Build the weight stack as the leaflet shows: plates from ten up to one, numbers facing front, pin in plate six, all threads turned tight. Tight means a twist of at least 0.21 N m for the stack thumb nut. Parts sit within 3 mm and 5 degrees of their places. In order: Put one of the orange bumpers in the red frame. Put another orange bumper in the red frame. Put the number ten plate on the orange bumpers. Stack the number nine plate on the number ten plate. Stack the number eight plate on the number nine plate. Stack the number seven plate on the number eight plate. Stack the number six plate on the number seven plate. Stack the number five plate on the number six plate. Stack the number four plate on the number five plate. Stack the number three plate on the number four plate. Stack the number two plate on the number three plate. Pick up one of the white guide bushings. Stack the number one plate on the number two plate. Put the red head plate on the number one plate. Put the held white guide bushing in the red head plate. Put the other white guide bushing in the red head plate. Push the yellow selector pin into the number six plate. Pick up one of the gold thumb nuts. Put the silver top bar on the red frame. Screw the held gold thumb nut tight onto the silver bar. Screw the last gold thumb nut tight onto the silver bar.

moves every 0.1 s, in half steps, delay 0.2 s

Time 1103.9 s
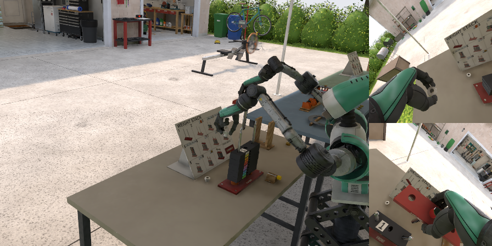C521 R581624644498600498417499556044t515516624i521577625m504573625r487575622l472576609e665608683 L547638572501600500591500459020t515471624i524436626m506435625r490457556l478458551e615631504

B500519499
hold
hold
hold
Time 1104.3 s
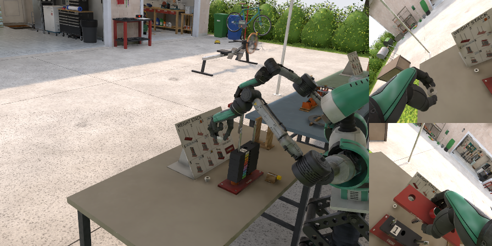C521 R575624632498600498418499557044t515516624i521577625m504573625r487575622l472576609e659608671 L540638560501600501591500458020t515470624i524436626m506435625r490457556l478458551e608631493

hold
hold
hold
hold
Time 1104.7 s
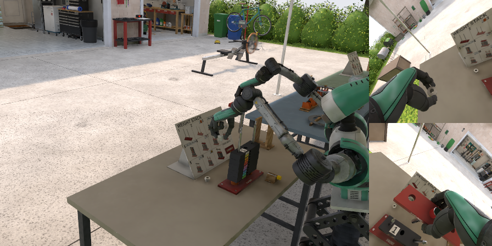C521 R576624634498600498418499557044t515516624i521577625m504573625r487575622l472576609e659608671 L541637562500600500591500458020t515470624i524436626m506435625r490457556l478458551e609631493

hold
hold
hold
R504504498
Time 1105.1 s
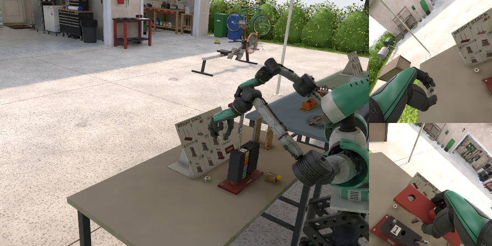C521 R576624633498600498418499557044t515516624i521577625m504573625r487575622l472576609e659608671 L541637560501600500591500458020t515470624i524436626m506435625r490457556l478458551e609631492

R504518498
R504528498t501532491r501495499l499498500
R502522500
R504512500
